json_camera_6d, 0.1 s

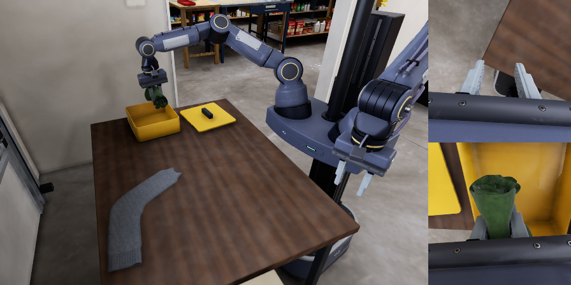R -247 -189 1144, 7 80 60, -88 33 -33, 23. L 327 101 634, 0 82 57, -71 -40 58, 44. Base. Camera 631, -1 -82 -57
{"right": {"position": [-0.247, -0.189, 1.144], "rotation": [0.462, 0.505, -0.729, -0.884, 0.326, -0.334], "gripper": 0.023}, "left": {"position": [0.327, 0.101, 0.634], "rotation": [-0.706, 0.409, -0.578, -0.708, -0.402, 0.581], "gripper": 0.044}, "base": [0.000, 0.000, 0.000]}

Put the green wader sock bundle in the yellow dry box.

{"right": {"position": [-0.246, -0.174, 1.153], "rotation": [0.462, 0.507, -0.728, -0.881, 0.356, -0.311], "gripper": 0.021}, "left": {"position": [0.327, 0.101, 0.634], "rotation": [-0.707, 0.408, -0.578, -0.707, -0.403, 0.581], "gripper": 0.044}, "base": [0.000, 0.000, 0.000]}
